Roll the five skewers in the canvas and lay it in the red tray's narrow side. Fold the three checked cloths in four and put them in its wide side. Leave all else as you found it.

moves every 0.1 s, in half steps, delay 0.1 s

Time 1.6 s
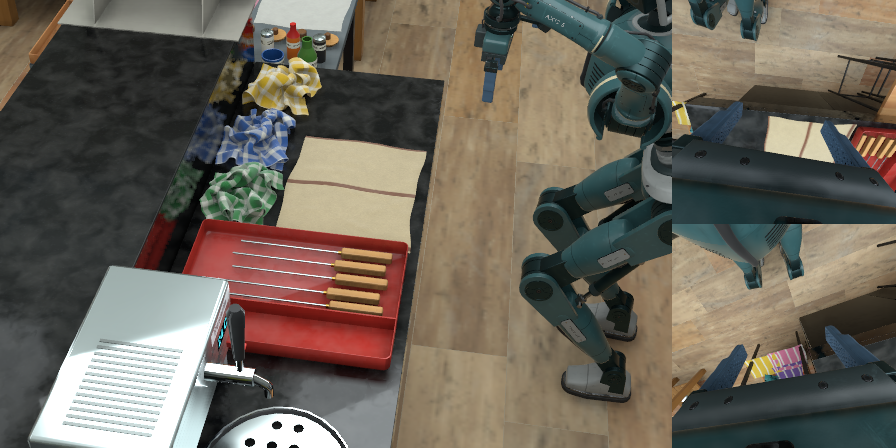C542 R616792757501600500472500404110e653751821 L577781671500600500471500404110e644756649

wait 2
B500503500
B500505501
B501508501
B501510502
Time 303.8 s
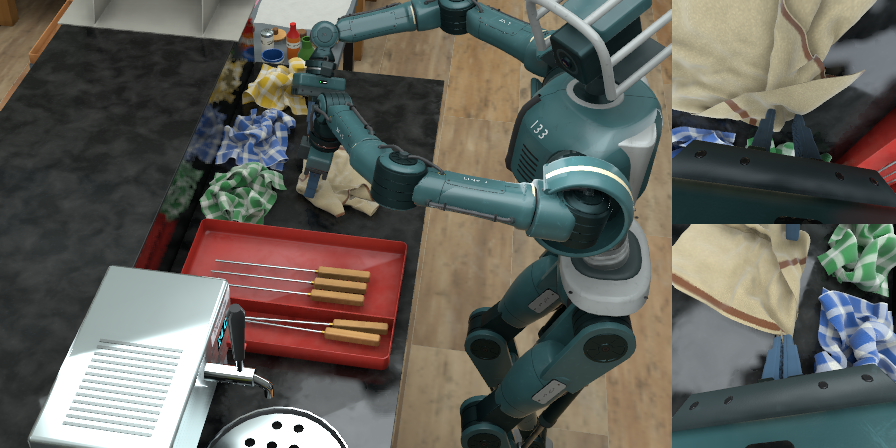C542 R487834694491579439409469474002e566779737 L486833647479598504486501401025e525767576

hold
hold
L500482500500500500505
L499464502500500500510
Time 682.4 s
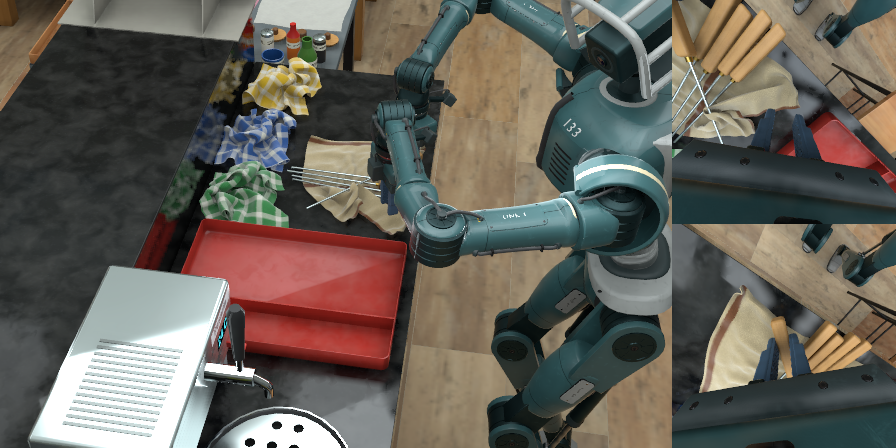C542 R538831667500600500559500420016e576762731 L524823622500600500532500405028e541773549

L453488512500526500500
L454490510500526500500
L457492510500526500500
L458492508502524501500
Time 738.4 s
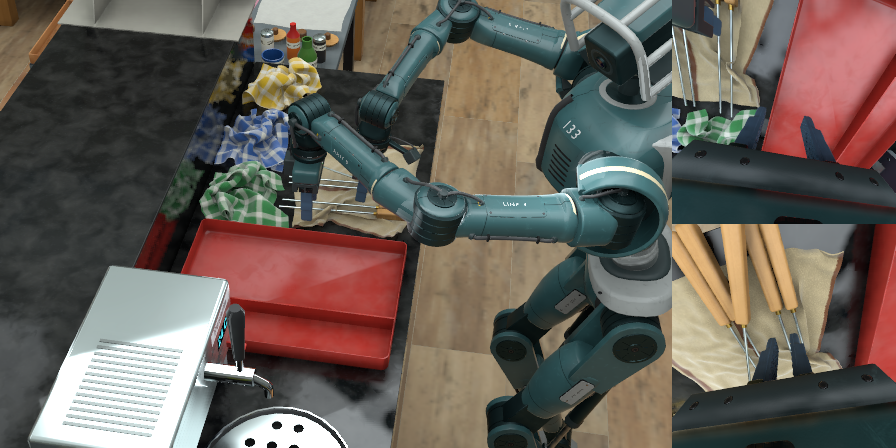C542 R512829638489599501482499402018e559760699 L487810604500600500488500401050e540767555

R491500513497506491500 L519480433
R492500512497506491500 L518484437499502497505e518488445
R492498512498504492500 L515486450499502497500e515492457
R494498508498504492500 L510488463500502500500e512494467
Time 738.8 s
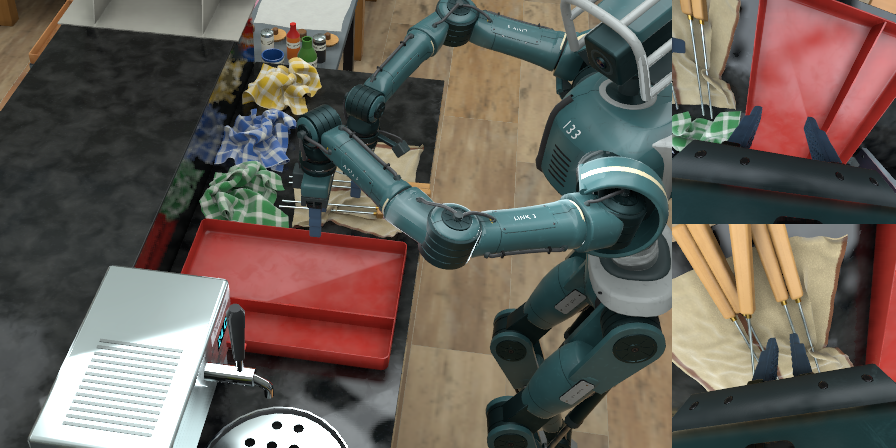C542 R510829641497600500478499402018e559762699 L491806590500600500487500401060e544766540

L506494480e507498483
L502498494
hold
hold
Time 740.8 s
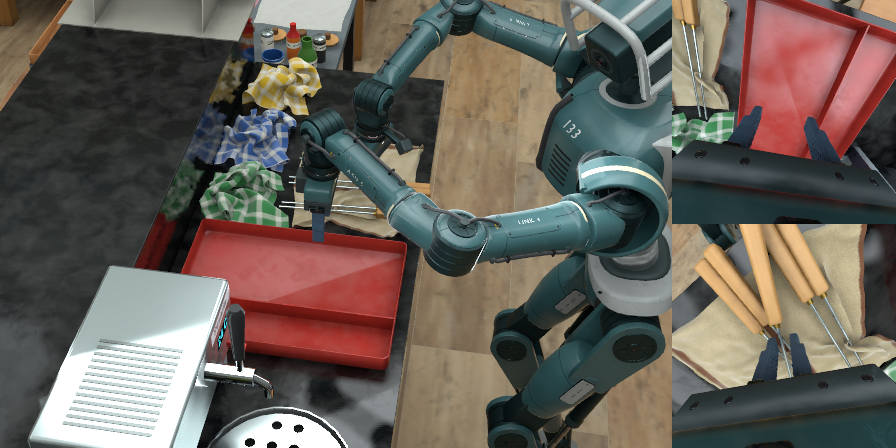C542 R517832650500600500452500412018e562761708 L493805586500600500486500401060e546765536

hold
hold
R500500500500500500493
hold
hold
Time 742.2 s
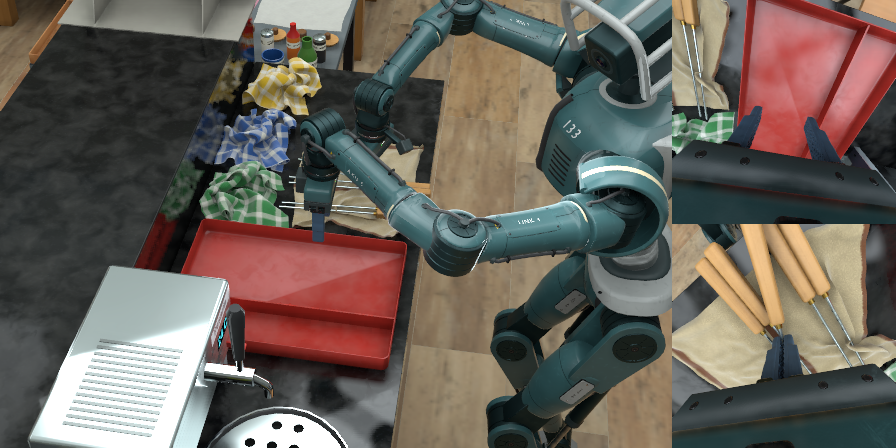C542 R517832650500600500452500412003e562761709 L493805586500600500486500401060e546765536

hold
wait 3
R501496498
R499492497
R499492497
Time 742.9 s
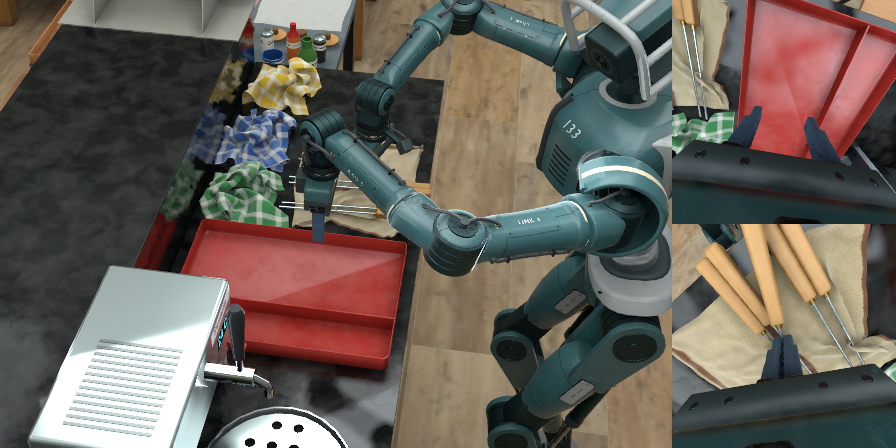C542 R517832650500600500452500412003e562761709 L493805586500600500486500401060e546765536

R499494497
R499496494500492500500
R498496489500482500500
R498500484500480500500
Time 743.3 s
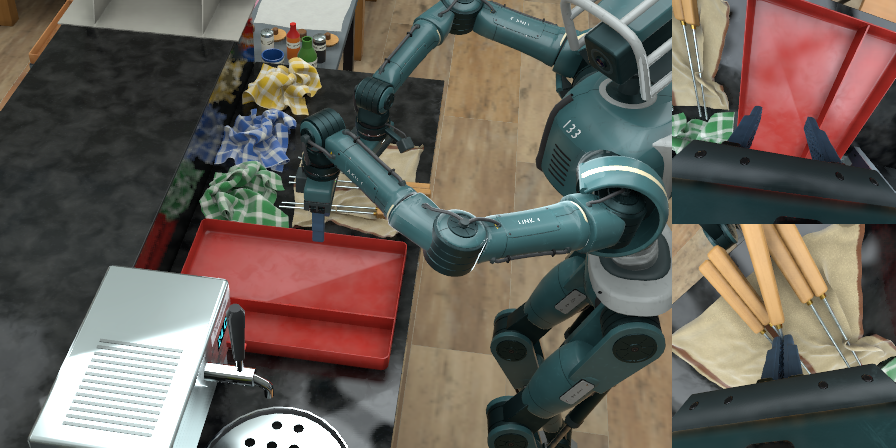C542 R517830649499600500454500411003e562761708 L493805587500600500486500401060e546765536

R500500483500480500500
R499500480500480500500
R497500479500480500500
R497500479500480500500
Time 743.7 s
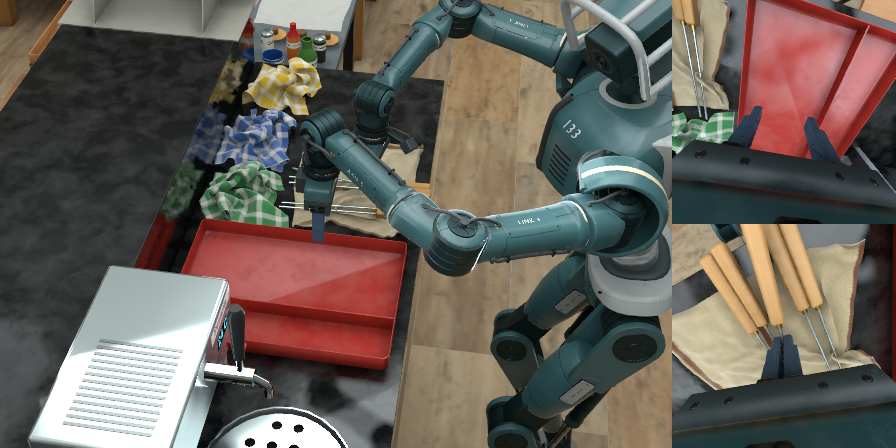C542 R517830645499600500469500405003e561762705 L493805587500600500486500401060e546765536

R498500482500480500500
R497500486500480500500e494498484
R500502490500480500500e497500491
R500506493e497502493
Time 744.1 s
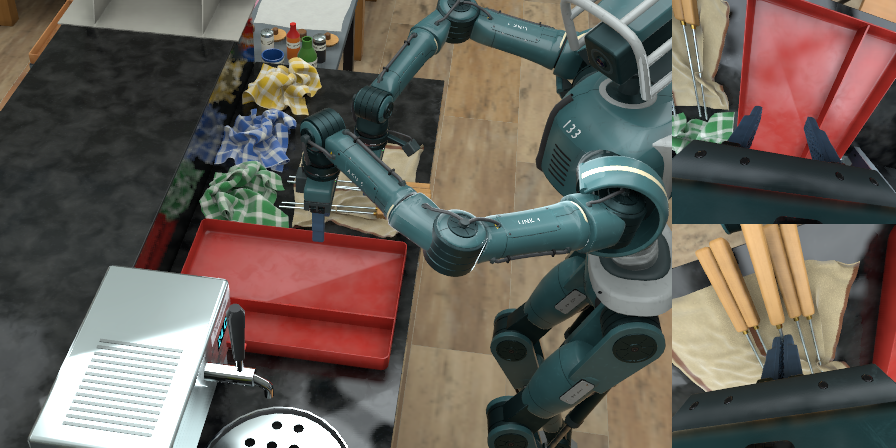C542 R516831641499600500484500401003e560762702 L493805586500600500486500401060e546765536

R499510497
R500512500
R500516500
R500518500
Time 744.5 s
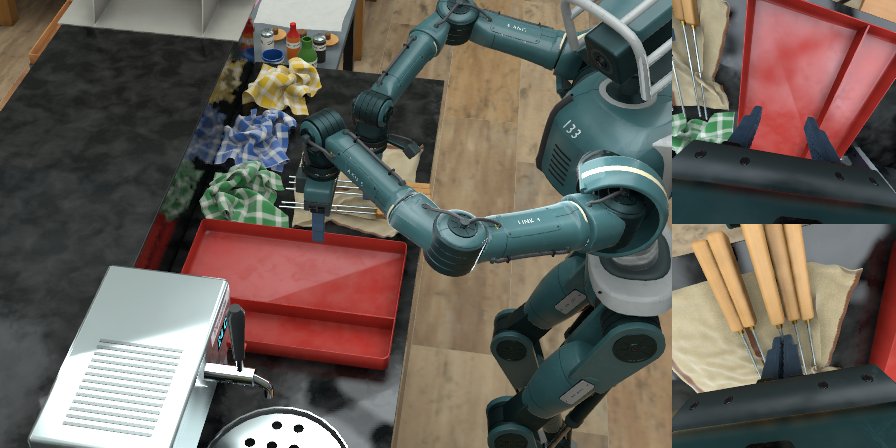C542 R516832640499600500489500401003e559763701 L493805586500600500486500401060e546765536

R500516500
R500510500
R500506500
hold
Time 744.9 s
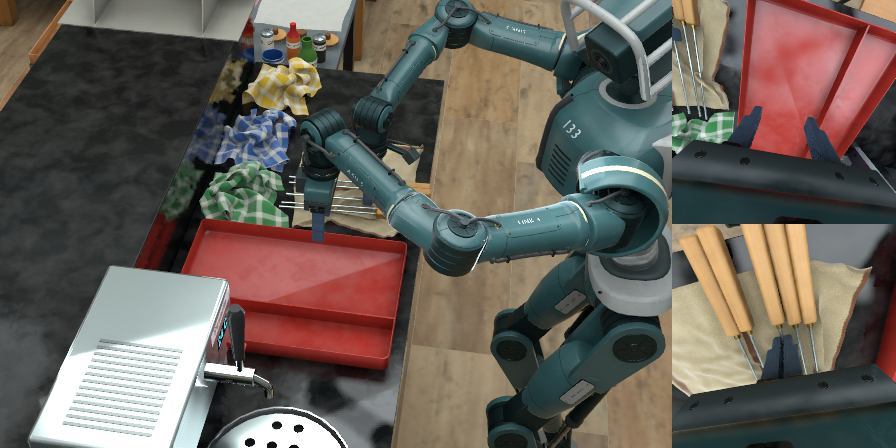C542 R516836640499600500489500401003e559765701 L493805586500600500486500401060e546765536

hold
hold
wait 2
R500500500501498498510
R500500500501498498504
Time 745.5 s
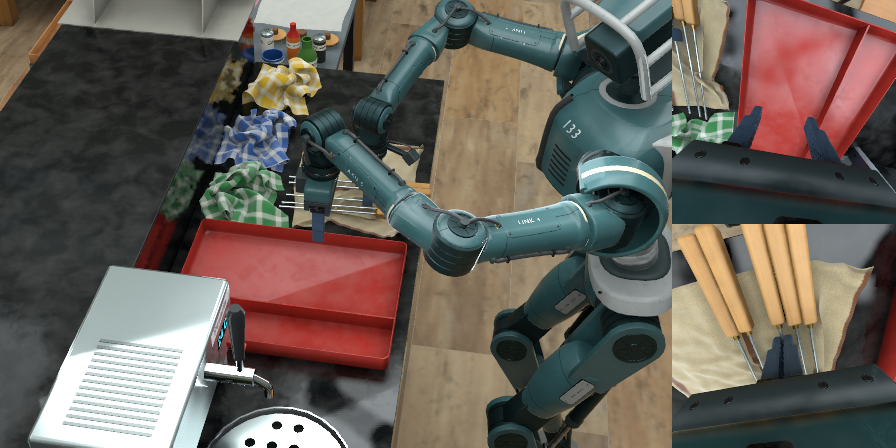C542 R516836640499600500489500401003e559765701 L493805586500600500486500401060e546765536

R501500498500500500505
hold
R499496502
R497488501
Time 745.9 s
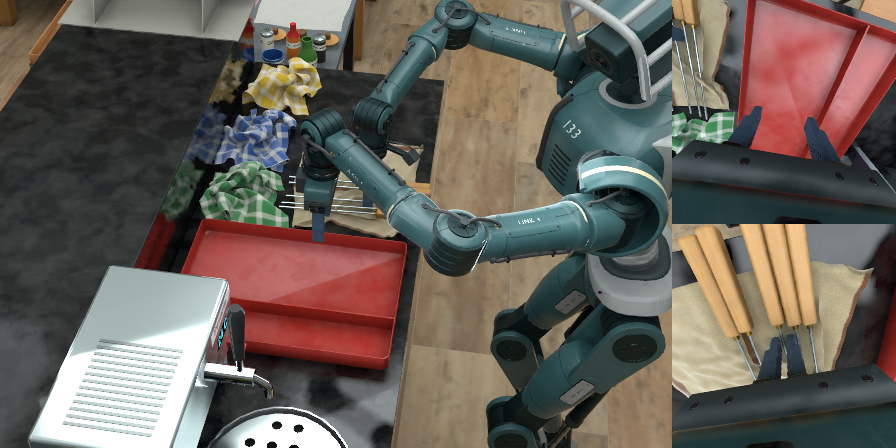C542 R517836640500600500489500401009e559765701 L493805586500600500486500401060e546765536

R497482501
R496482499
R491486499
R487494494
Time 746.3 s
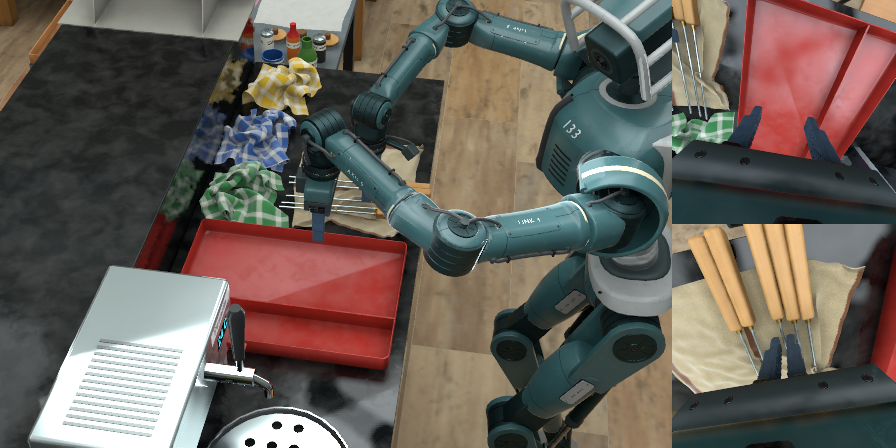C542 R516833640500600500489500401009e559764701 L493805586500600500486500401060e546765536

R481500489
R474502485
R474502485
R480502487500498500500
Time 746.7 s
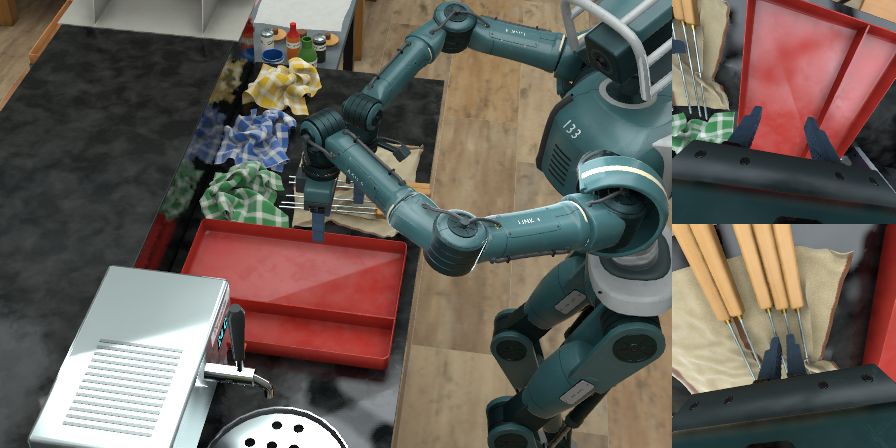C542 R511832638500600500489500401009e558765697 L493805586500600500486500401060e546765536

R488500492
hold
hold
hold
R500504500
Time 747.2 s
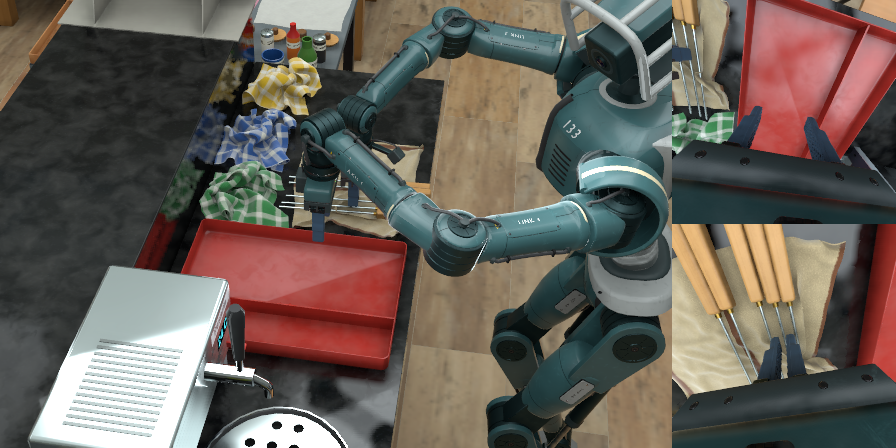C542 R509832636500600500490500400009e557766693 L493805587500600500486500401060e546765536

R500510500
R500514500
R498514499
R498512499
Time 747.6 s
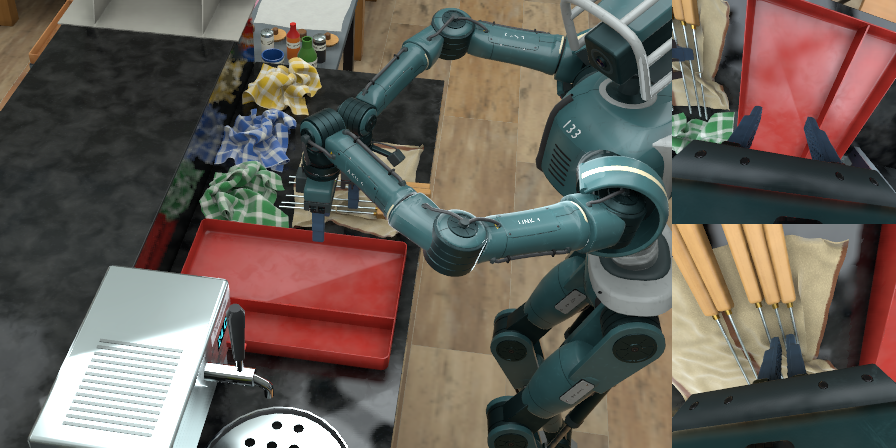C542 R509834636500600500490500401009e557767693 L493805586500600500486500401060e546765536

R500510500
hold
hold
R500500500500500500503
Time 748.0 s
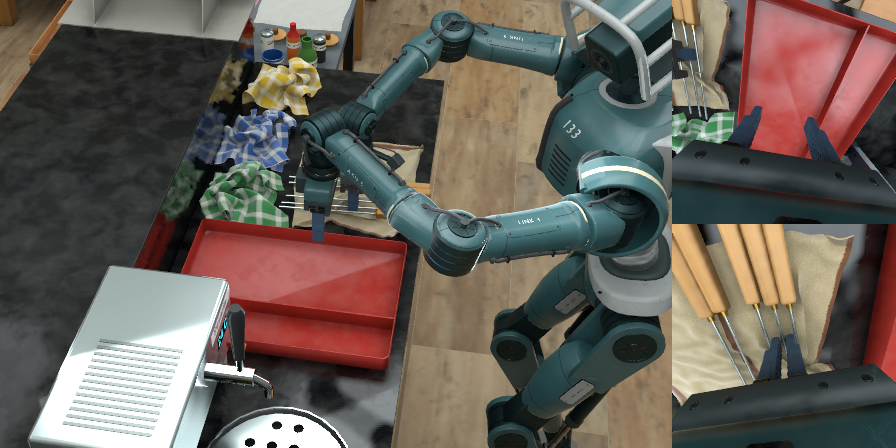C542 R509836636500600500490500401009e557768693 L493805586500600500486500401060e546765536

R500500500500500500503
R500500500500500500495
hold
hold
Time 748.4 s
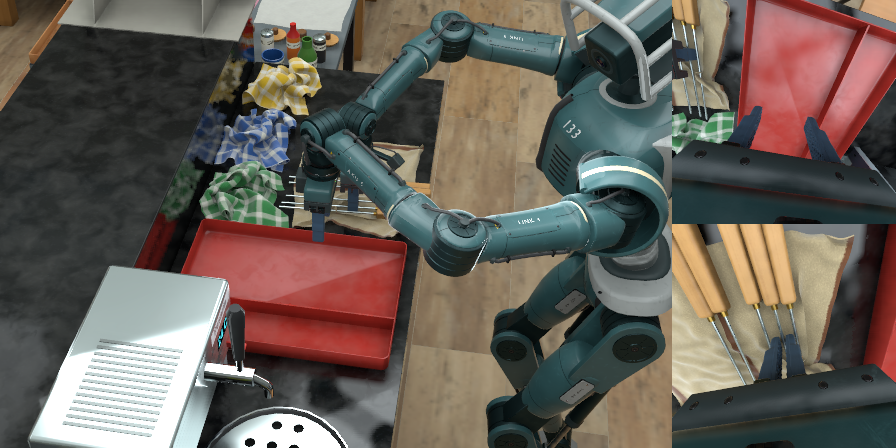C542 R509836636500600500490500401005e557768693 L493805586500600500486500401060e546765536

hold
R500500500500500500497
hold
hold
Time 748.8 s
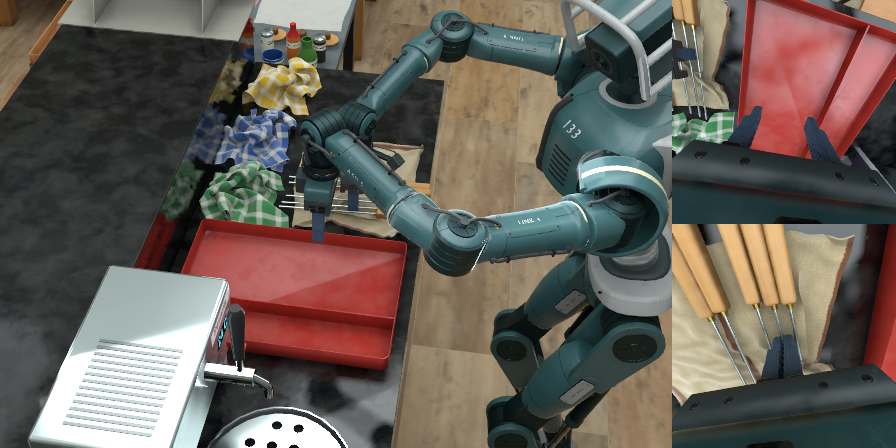C542 R509836636500600500490500400003e557768693 L493805586500600500486500401060e546765536

hold
R500492500e499492497
R500484500e501486498
R500480500e503486502
R500476500e503486502
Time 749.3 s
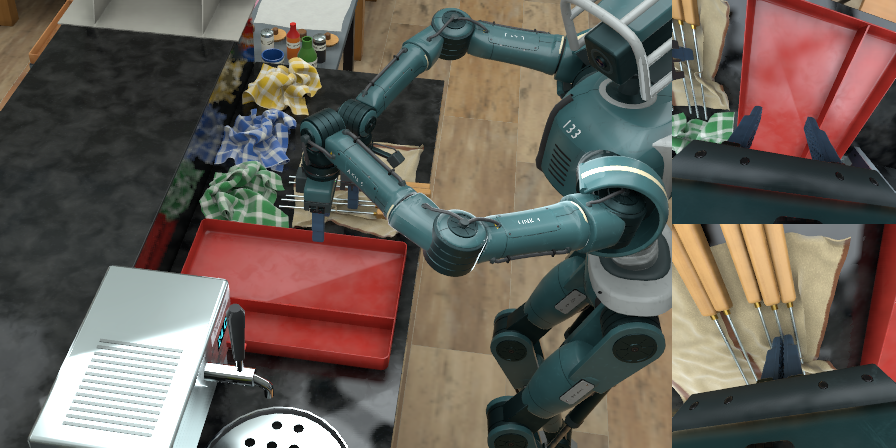C542 R509834636500600500490500400003e557766693 L493805586500600500486500401060e546765536

R497474501
R496476502
R493476503
R492476502
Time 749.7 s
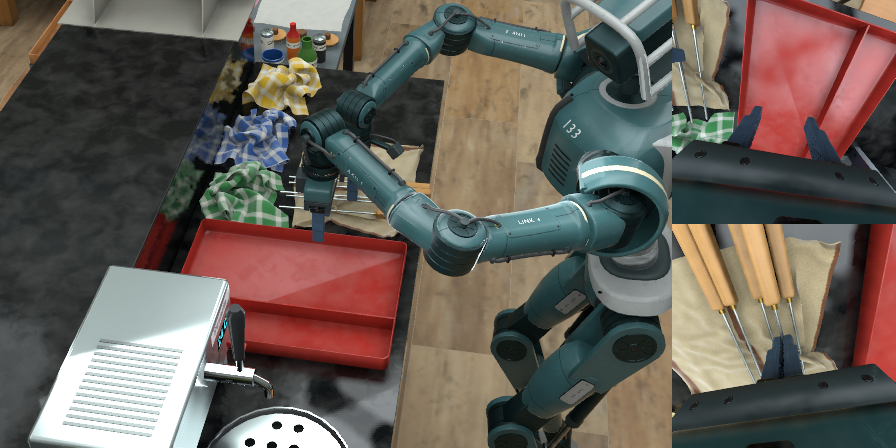C542 R508829637500600500490500401003e557764693 L493805586500600500486500401060e546765536

R493480500
R494484501500496500500
R496492502500480500500
R497498501500464500500
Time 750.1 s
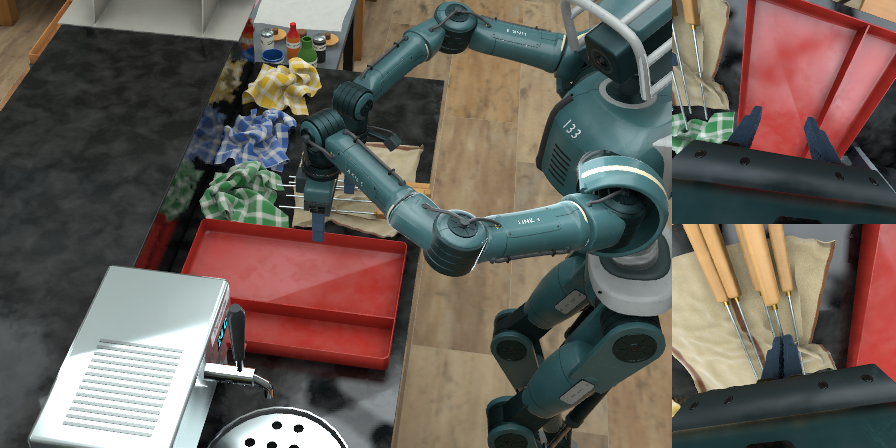C542 R507825637500600500493500400003e557762692 L493805586500600500486500401060e546765536

R500500500500450500500
R500500500500440500500e500500500
R500500500500434500500
R500498500501428498500
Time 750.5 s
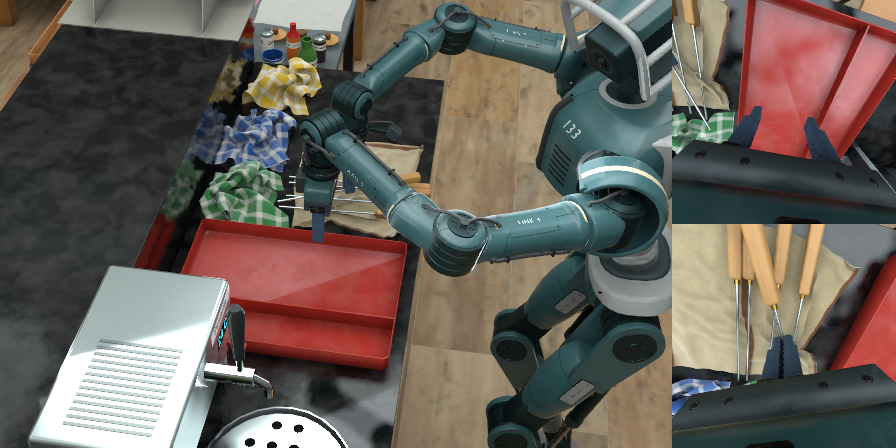C542 R506825637499600500533500406003e557763692 L493805586500600500486500401060e546765536

R500500500501420498500
R500500500500414500500e501504503
R500500500500412500500
R500500500502410501500
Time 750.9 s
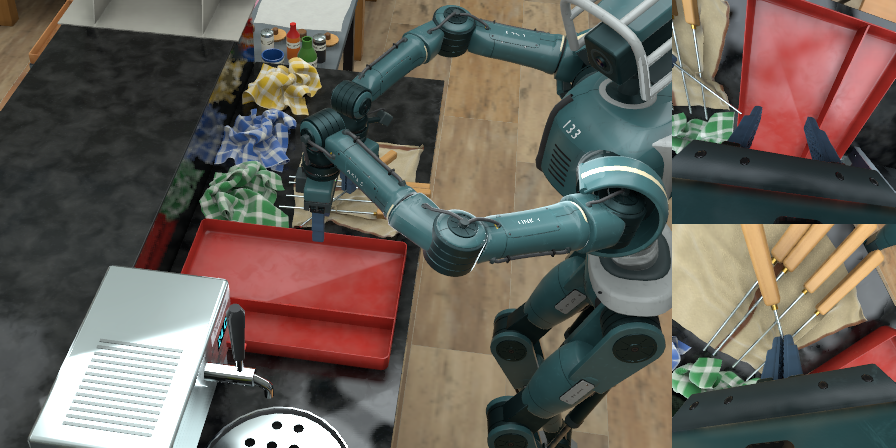C542 R506825637500600500582500442003e557765693 L493805586500600500486500401060e546765536

R500500500502406501500e498504499
R500500500500406500500
R500500500500406500500
R500500500502406501500e500502500
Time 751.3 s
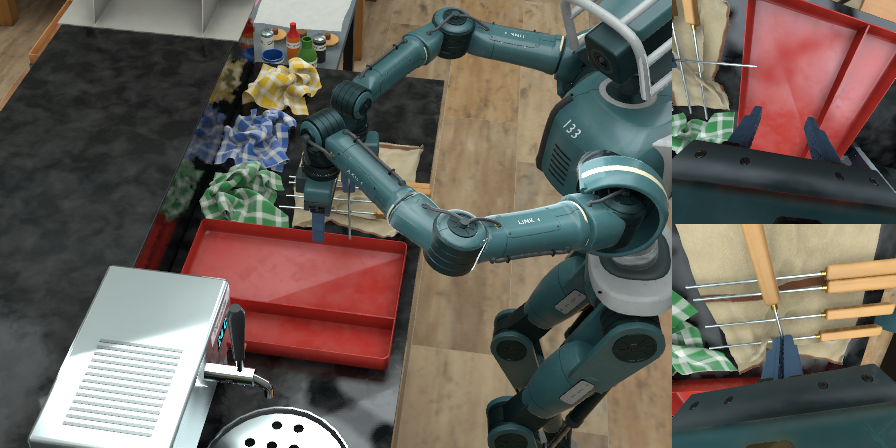C542 R506825637500600499599500510003e557766693 L493805586500600500486500401060e546765536

R500500500502410501500
R500500500501414498500
R500500500501418498500
R500500500502424501500e500500500
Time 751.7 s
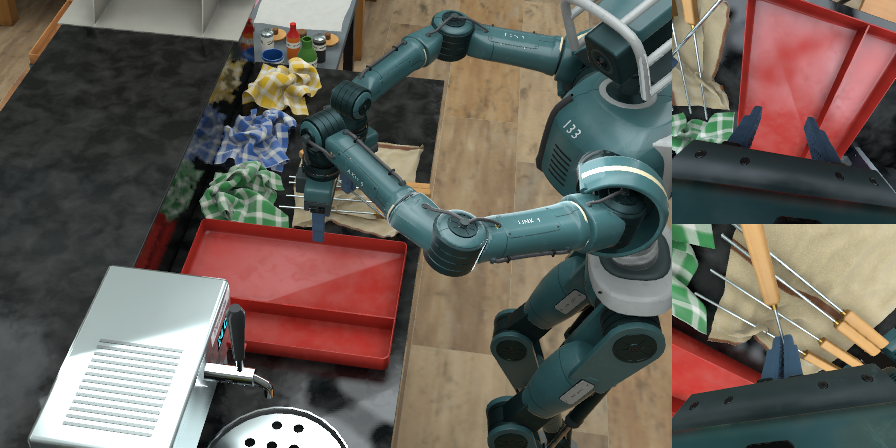C542 R506825637501600500571499570003e557767693 L493805586500600500486500401060e546765536

R500500500501430503500
R500498500500436500500
R500500500500444500500
R500500500500454500500
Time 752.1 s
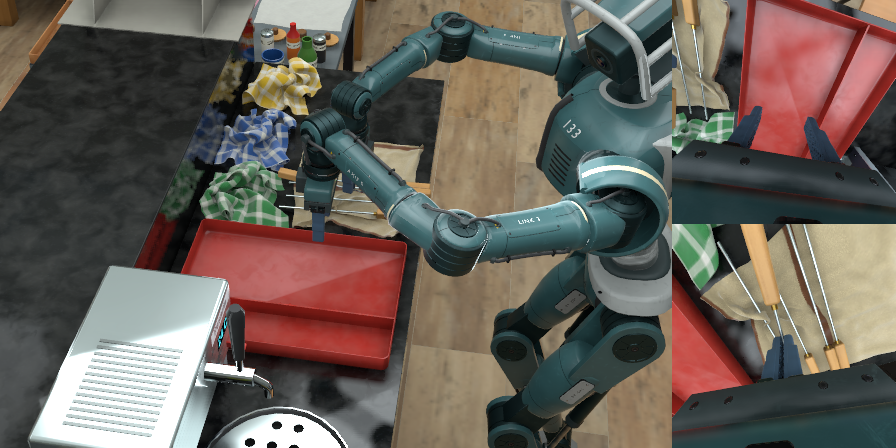C542 R506825637500600500527500596003e557768693 L493805587500600500486500401060e546765536

R502500501500474500500
hold
R500500500
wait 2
R500506500
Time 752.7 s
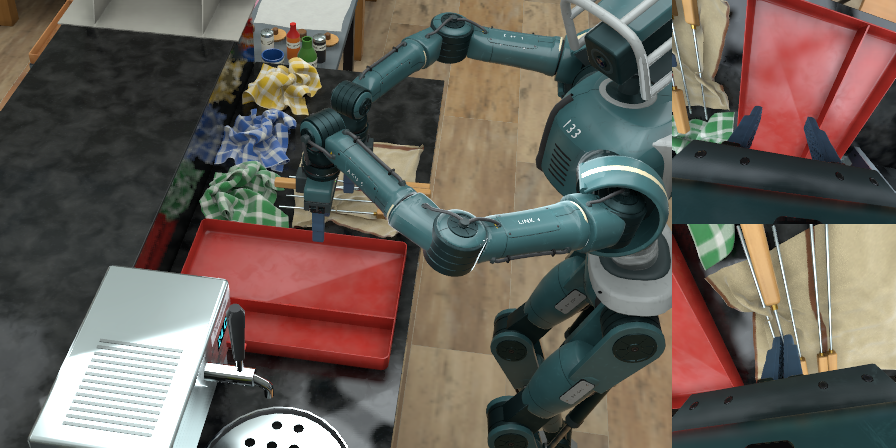C542 R506825637500600500511500599003e557769693 L493805586500600500486500401060e546765536

R500514500e502496501
R501520498500498500500e500504500
R501520498e501510503
R503524499
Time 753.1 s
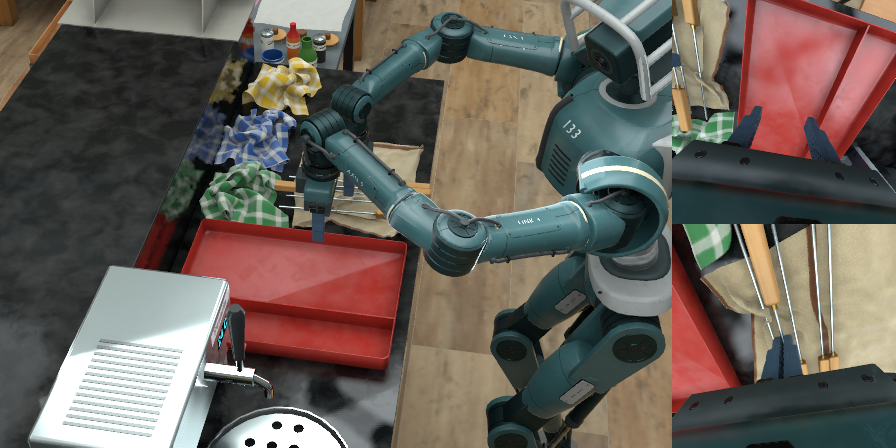C542 R506827637500600500510500599003e557769693 L493805586500600500486500401060e546765536

R502526501
R500522500
R500518500
R500516500
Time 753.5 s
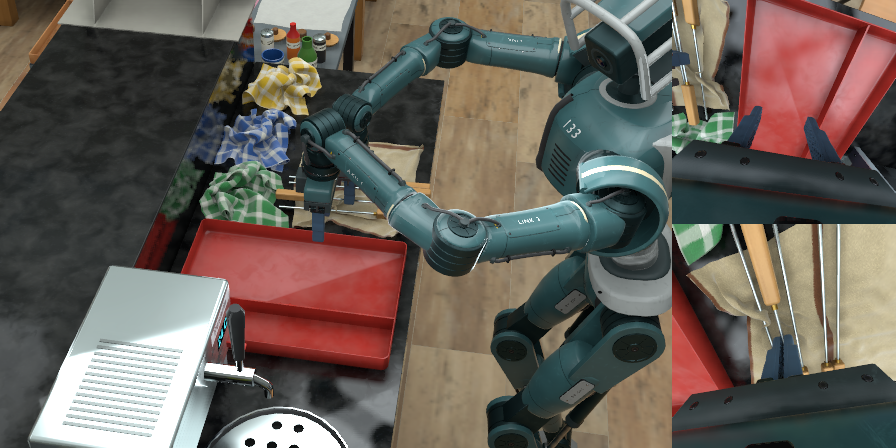C542 R507833637501600500510500599003e556772693 L493805587500600500486500401060e546765536

R500512500
R498508499
R498506499
R500504500
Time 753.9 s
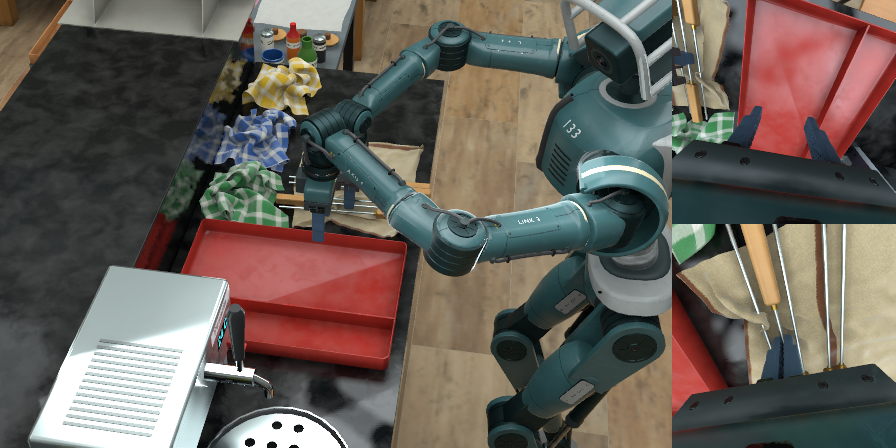C542 R507836637501600500510500599003e556774693 L493805586500600500486500401060e546765536

R500502500500500500510
R500500500500500500505
hold
hold
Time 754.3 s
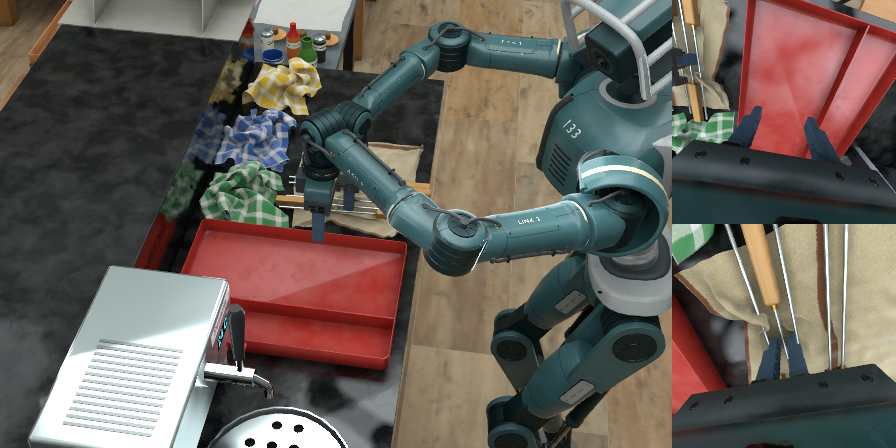C542 R507836637501600500510500599010e556774693 L493805586500600500486500401060e546765536

R500498500500500500503
R500492500
R500484500
R500480500
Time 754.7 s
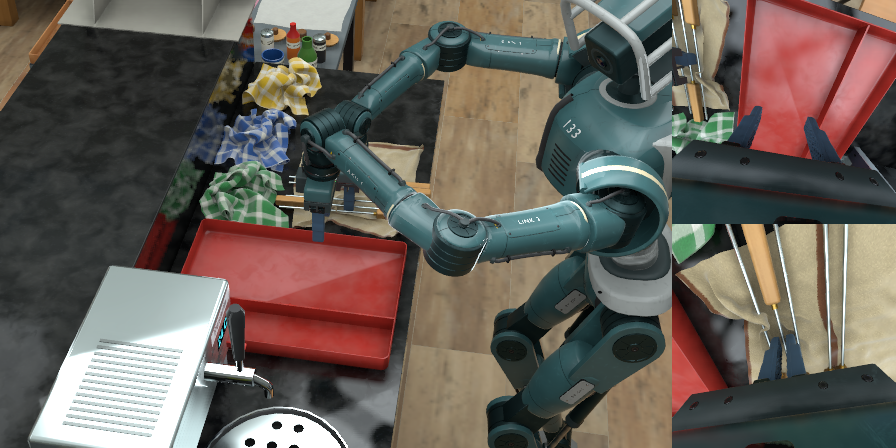C542 R507835637501600500510500599009e556774693 L493805586500600500486500401060e546765536

R500480500
R502488501
hold
R500500500
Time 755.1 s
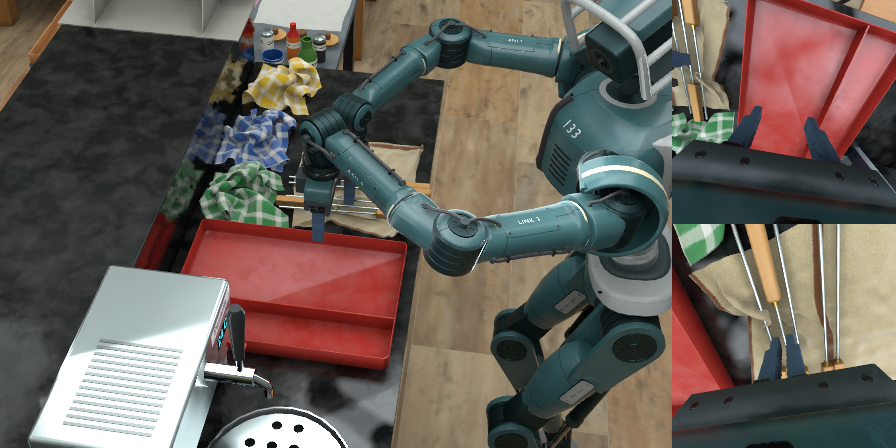C542 R507832637500600500510500599009e556772693 L493805586500600500486500401060e546765536

hold
R500500500
R503500509
R505500521500502500500
R509500530
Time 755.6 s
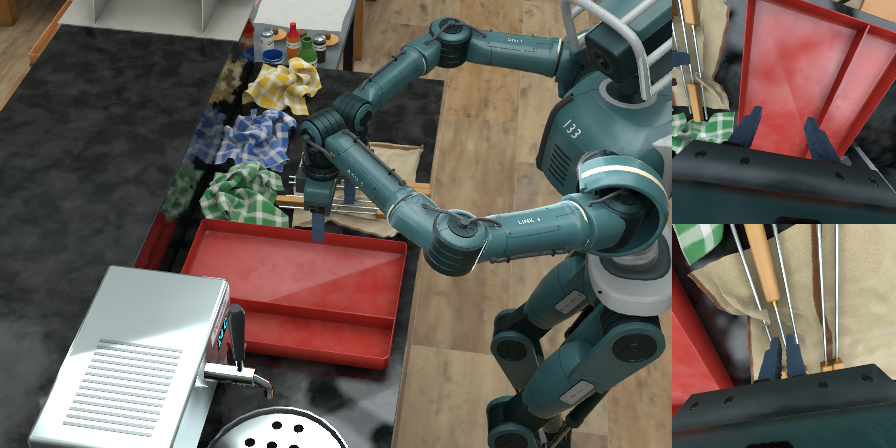C542 R507832637501600500510500599009e557772694 L493805586500600500486500401060e546765536

R510500536e511490537
R511502541500502500500
R511502544
R512500542
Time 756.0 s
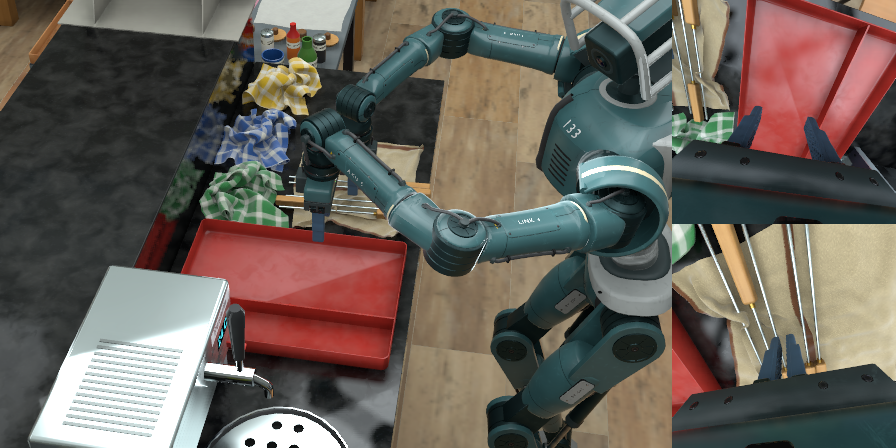C542 R509832645500600500511500599009e559771702 L493805586500600500486500401060e546765536

R510500538
R509500533500502500500
R508500524
R504500512
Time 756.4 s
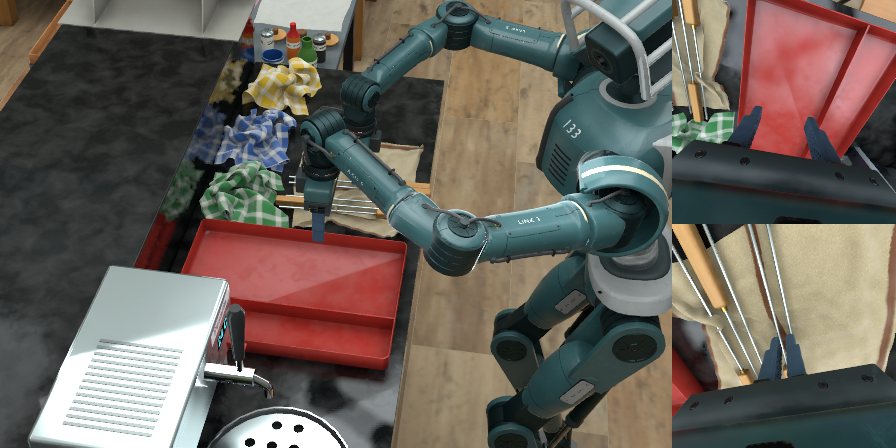C542 R511832654500600500512500599009e561771710 L493805586500600500486500401060e546765536

hold
hold
R500506500
R500512500
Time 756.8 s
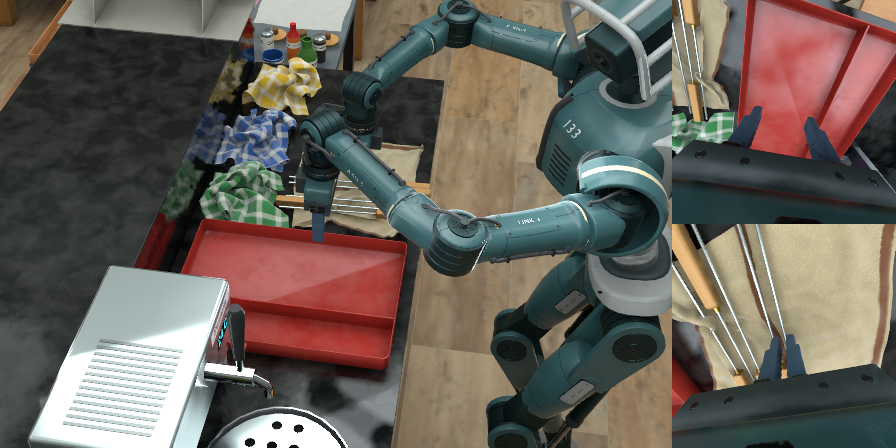C542 R512832655500600500513500599009e562771711 L493805586500600500486500401060e546765536

R499516502
R500516500
R500514500
R500510500
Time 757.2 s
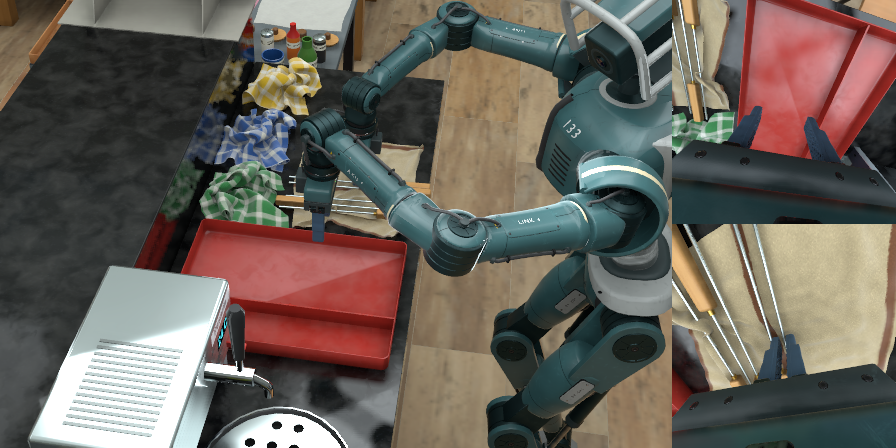C542 R512835655500600500513500599009e562773711 L493805586500600500486500401060e546765536

hold
hold
R502500501500500500497
hold
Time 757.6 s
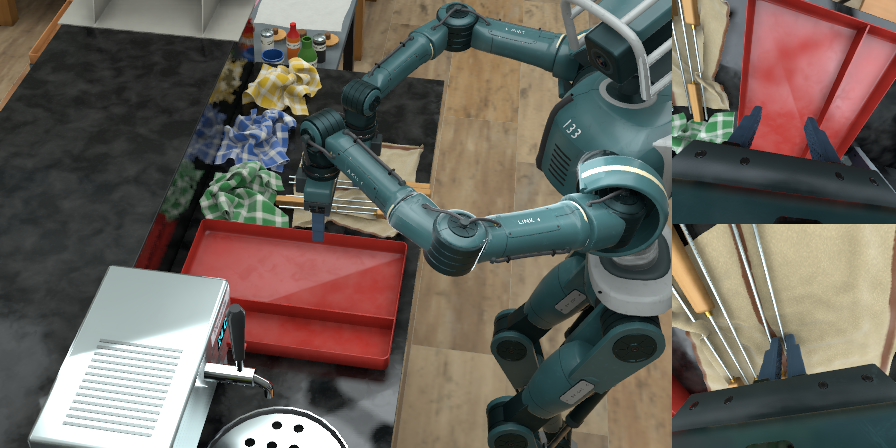C542 R512836655500600500513500599009e562773711 L493805586500600500486500401060e546765536

hold
R500500500500500500504
R500500500500500500497
R500500500500500500497
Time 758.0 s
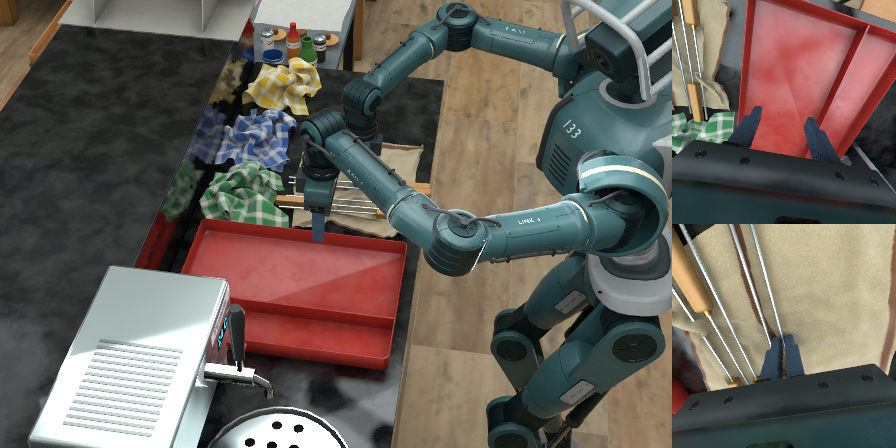C542 R512836656500600500513500599005e562773711 L493805586500600500486500401060e546765536

hold
hold
R500500500500500500497
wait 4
R500492500
R499484502
R499478502
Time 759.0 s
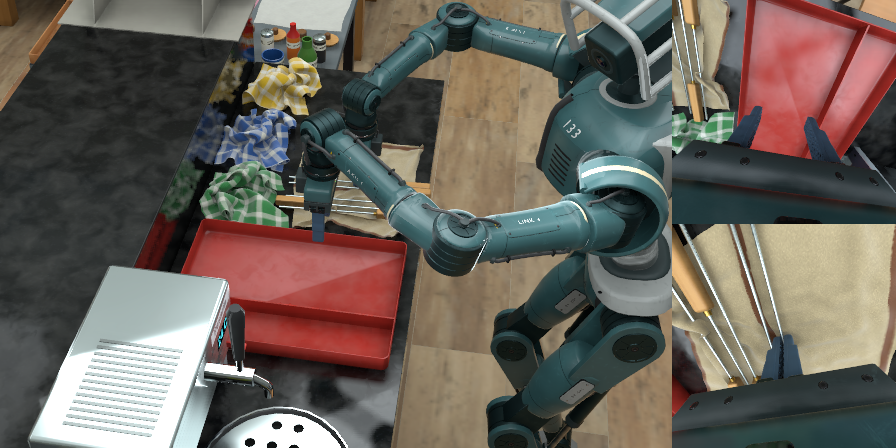C542 R512836656500600500513500599003e562773711 L493805586500600500486500401060e546765536

R500476500
R499476494
R497480491
R495482482e492482480
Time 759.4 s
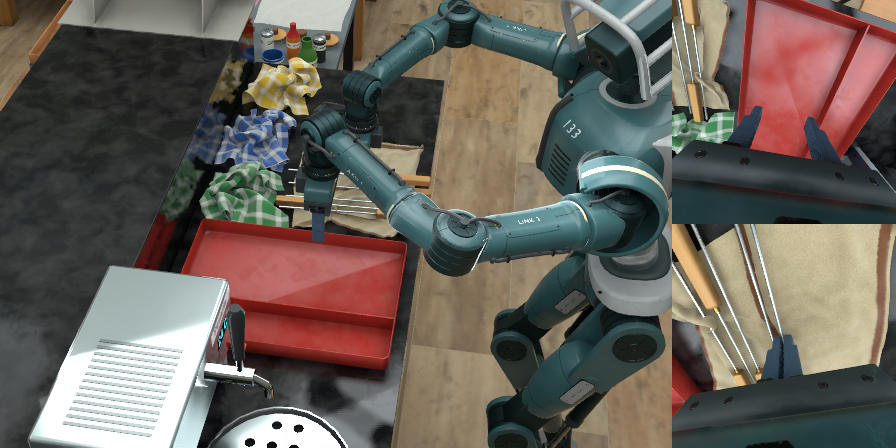C542 R512831655500600500513500599003e562771711 L493805587500600500486500401060e546765536

R492482476e489482473
R490482472e491492474
R490484472
R492488476
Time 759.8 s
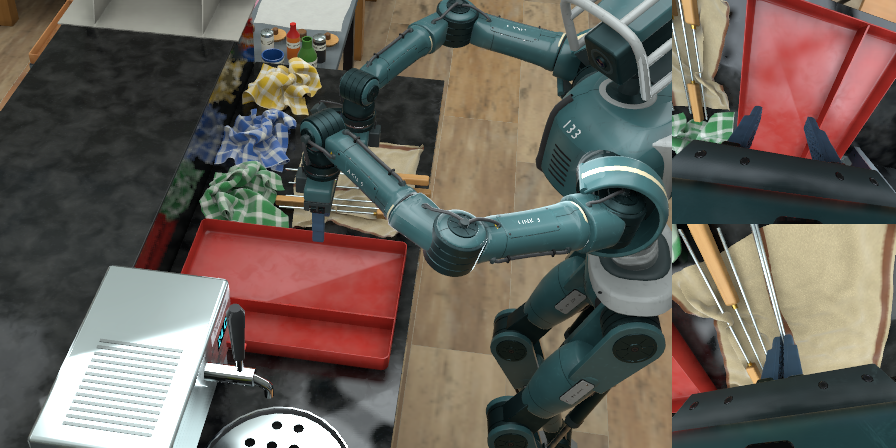C542 R510827650500600500513500599003e560768707 L493805586500600500486500401060e546765536

R495490482500504500500
R497494491500520500500
R498498496500538500500
R500500500500550500500
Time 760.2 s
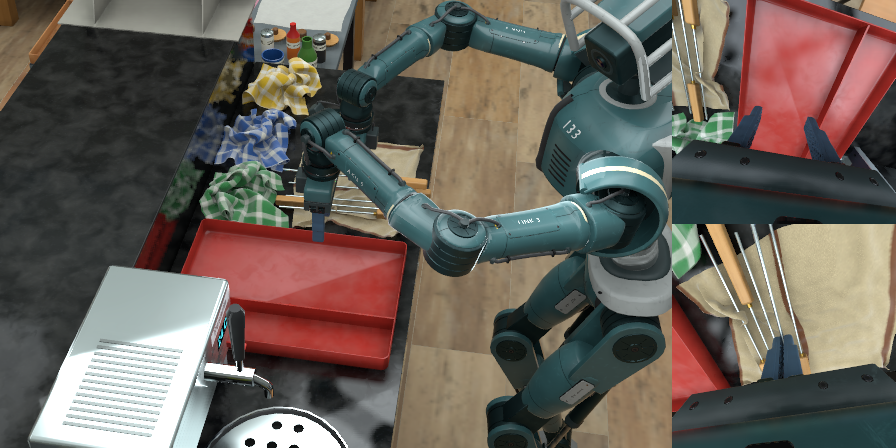C542 R509825646500600500519500598003e559767703 L493805586500600500486500401060e546765536

R500500500500558500500e502496501
R500500500500566500500
R500500500498572499500e499490497
R500502500498580499500
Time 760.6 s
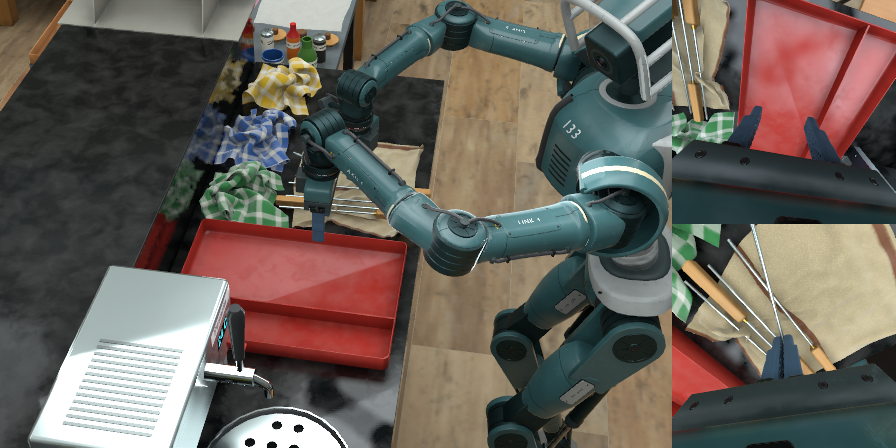C542 R509824646500600500559500581003e559767702 L493805587500600500486500401060e546765536

R500500500500584500500
R500500500500588500500
R500498500498590499500e499490497
R500498500498592499500
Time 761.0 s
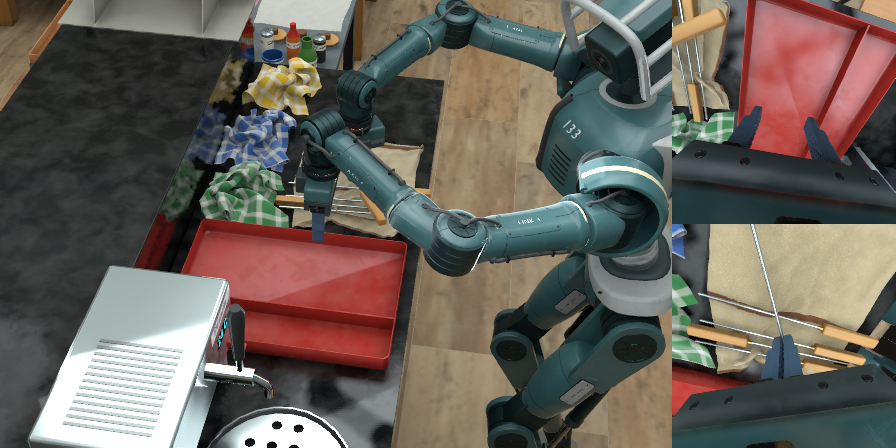C542 R509825646500600500596500529003e559766702 L493805586500600500486500401060e546765536

R500498500500594500500
R503502499498596499500
R501500498498592499500e501492498
R500500500498590499500
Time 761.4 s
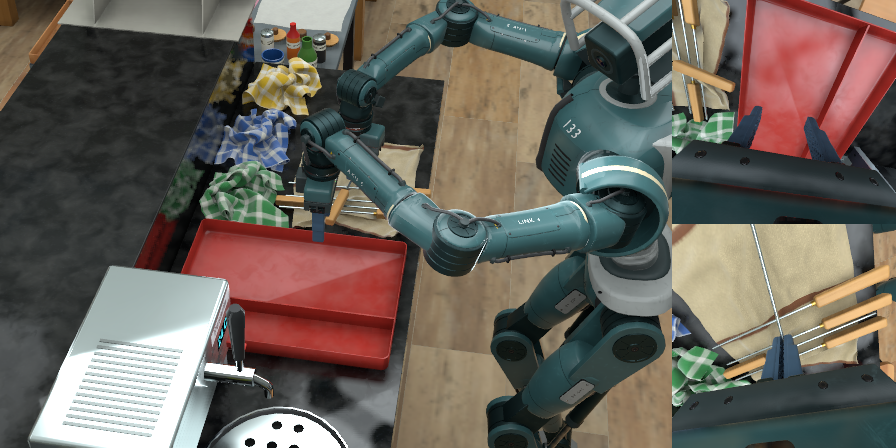C542 R509825646500600500591500459003e559765702 L493805586500600500486500401060e546765536

R500498500500588500500
R500500500500582500500e501490498
R500500500500576500500 L500500500
R500500500500568500500
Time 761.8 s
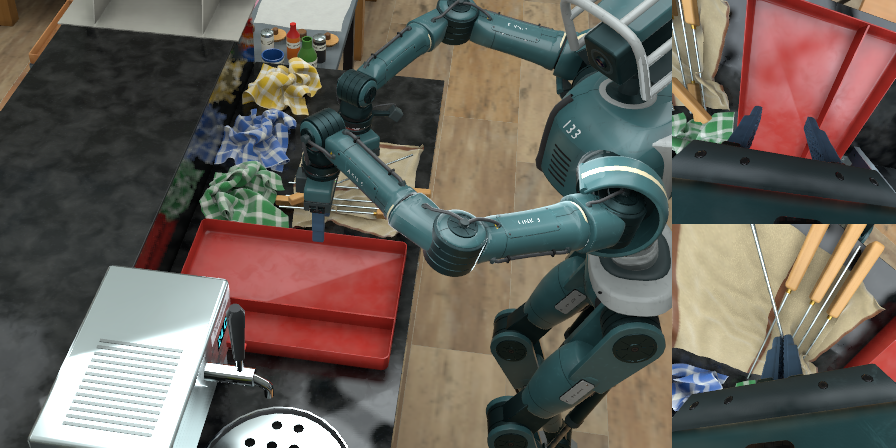C542 R509825646500600500547500412003e560763702 L493805587500600500486500401060e546765536

R500500500499564502500
R500500500499556502500
R499498502500544500500e503490499
R500498500500526500500
